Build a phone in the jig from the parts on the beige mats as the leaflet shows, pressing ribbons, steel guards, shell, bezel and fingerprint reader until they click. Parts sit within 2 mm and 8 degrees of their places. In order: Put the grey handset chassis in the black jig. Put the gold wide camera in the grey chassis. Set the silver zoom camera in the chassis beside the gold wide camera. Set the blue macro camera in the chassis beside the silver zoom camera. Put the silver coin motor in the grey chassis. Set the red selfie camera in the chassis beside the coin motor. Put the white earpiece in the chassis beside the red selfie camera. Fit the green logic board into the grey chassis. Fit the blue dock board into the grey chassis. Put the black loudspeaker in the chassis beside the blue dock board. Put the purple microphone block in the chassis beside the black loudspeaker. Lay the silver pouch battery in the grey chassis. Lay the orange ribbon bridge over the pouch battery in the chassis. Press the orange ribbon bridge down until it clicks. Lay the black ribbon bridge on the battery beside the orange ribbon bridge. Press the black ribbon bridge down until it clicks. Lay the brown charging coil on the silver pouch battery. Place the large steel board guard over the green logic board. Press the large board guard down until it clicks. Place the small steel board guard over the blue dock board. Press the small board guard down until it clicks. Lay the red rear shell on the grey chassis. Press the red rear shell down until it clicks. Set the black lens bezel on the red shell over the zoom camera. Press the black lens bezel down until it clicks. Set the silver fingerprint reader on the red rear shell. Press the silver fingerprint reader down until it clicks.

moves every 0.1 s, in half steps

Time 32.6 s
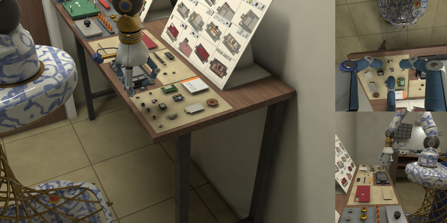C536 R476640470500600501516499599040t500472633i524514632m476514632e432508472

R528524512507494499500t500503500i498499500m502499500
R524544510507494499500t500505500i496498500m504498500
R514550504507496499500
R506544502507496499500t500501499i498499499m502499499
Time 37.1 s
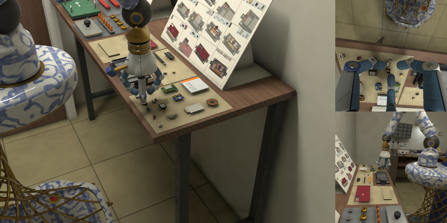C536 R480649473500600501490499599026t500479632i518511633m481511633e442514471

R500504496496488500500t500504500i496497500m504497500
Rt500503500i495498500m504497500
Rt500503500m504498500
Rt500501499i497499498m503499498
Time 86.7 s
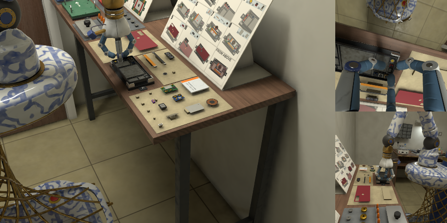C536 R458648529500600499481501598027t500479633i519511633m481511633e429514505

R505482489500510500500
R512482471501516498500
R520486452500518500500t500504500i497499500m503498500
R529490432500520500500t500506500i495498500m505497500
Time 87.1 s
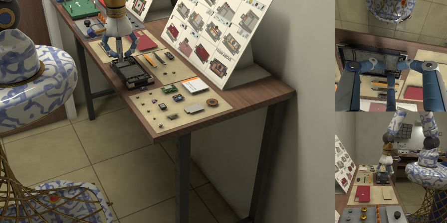C536 R461645521500600500492500600024t500481633i518510633m482510633e427511501

R535494417500520500500i495497500
R536498409500520500500t500500499i499499499m501499499
R540498404498520499500t500502498i496498498m504498497
R542500400498520499500t500501500i498499500m502499500
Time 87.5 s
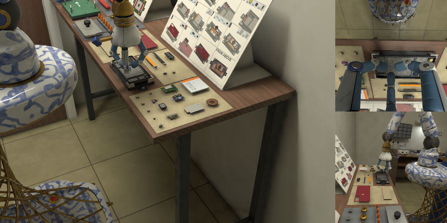C536 R469644502501600500507500600015t500484632i513508632m487508632e431510492

R542500400498520499500t500501499i498499499m502499499
R542500400498522499500t500503499i496497498m504497498
R542500400498522499500t500500501i500500501m500500501
R539500402500520500500e524510464
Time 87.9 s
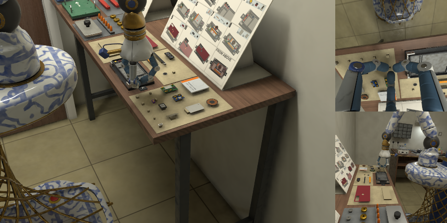C536 R478644481500600500522500598011t500486632i511507632m489506632e436511482

R542500400500520500500t500499501
R542500400498520499500
R539500402498520499500
R537502407498520499500
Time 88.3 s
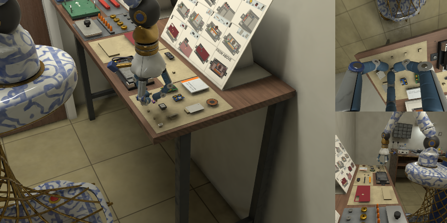C536 R485644463500600500534500594013t500485633i512507633m487507633e442514474

R536506413498520499500
R531512426500520500500
R524518443500520500500
R514520467498516499500
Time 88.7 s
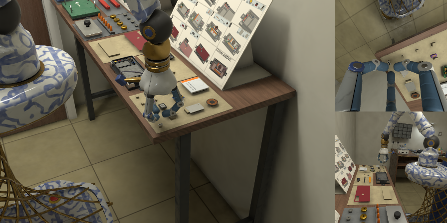C536 R492647446500600500549500587013t500485633i512507633m487507633e448519467

R506520485498512499500
R502514496
hold
hold
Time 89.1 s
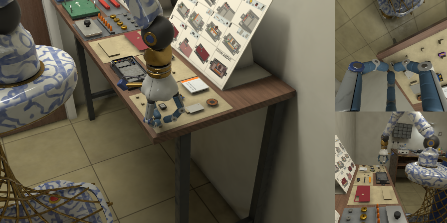C536 R493650445500600499552501585013t500485633i512507633m487507633e450521466

R499498502500502500500
hold
R500500500
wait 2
R500504500
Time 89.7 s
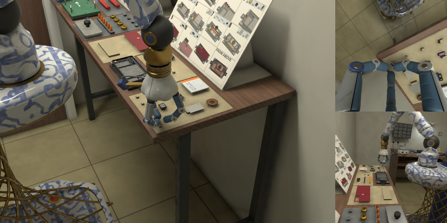C536 R493650445500600499553501585013t500485633i512507633m487507633e450521466

R500508500
R502512501500502500500
R502512501500504500500
R500510500
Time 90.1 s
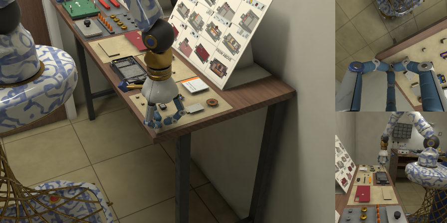C536 R493652446500600499554501584013t500485633i512507633m487507633e452522466

R500506500501502498500
R500504500
hold
hold
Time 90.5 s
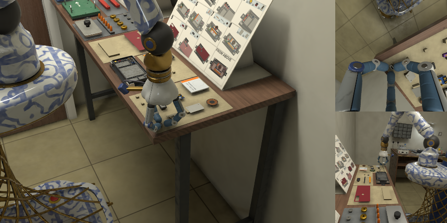C536 R493653446500600500555500583013t500485633i512507633m487507633e452523465

hold
Rt500505500i496497500m505497500
hold
Rt500505500i495497500m505497500
Rt500505500i495497500m505497500
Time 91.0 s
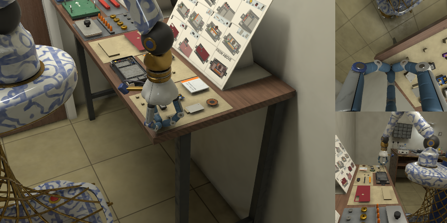C536 R493653446500600500555500583005t500489633i509505633m491505634e452522465

Rt500502498i497499497m503498497
Rt500505496i493496494m508496493
Rt500507494i490494491m511494490
Rt500506495i492495493m509495492
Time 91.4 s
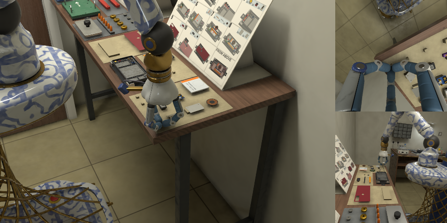C536 R493653446500600500555500583005t500490633i509505633m491505634e452522465

Rm509495493
hold
hold
R500490500
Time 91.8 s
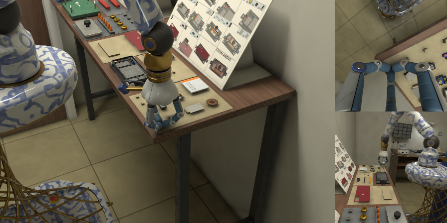C536 R493653446500600500555500583005t500490633i509505633m491505634e452523465

R498482504
R494474515
R488472528
R481478546
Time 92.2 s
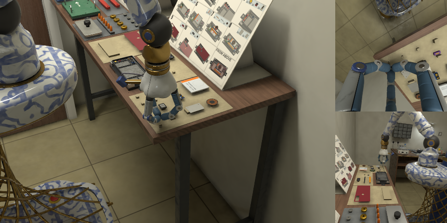C536 R492648448501600500555500583005t500490633i509505633m491505634e448519468

R477484564499500502500
R470490581
R466494592
R463498599
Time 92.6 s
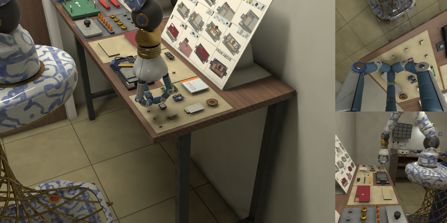C536 R486646464500600499555501583005t500490633i509505633m491505634e443515476

R462500606
R461500607e472490562
R459500607e470492561
R459500607
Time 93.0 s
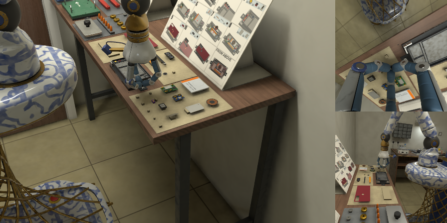C536 R478646487500600499555501583005t500490633i509505633m491505634e437513489

R461500607
R461500607m509495492
R462500606i492496495
R462500601i491495493m510495491
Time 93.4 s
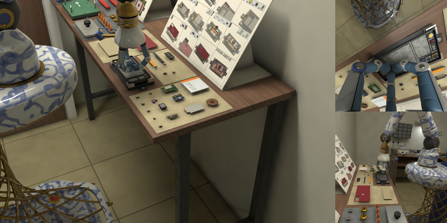C536 R470646509500600498555501583005t500490633i509505633m491505633e431513500

R465500594t500507495i490495493m511494491
R471502579t500508494i489494491m512493490
R477502566t500507495i490495493m511494491
R483504545502502501500t500506496i492496494m509495493
